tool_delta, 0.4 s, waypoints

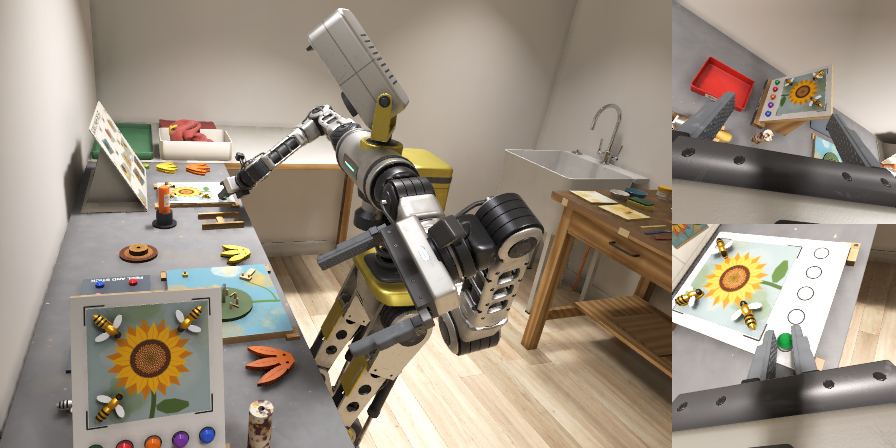R -316 624 1607, -59 64 49, 64 1 76, 19. L 45 309 494, -85 51 -12, -36 -41 84, 110. Base. Camera 660, 5 39 92, 99 -12 0

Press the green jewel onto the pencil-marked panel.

R497500501500500500515 L500500500 B500500500
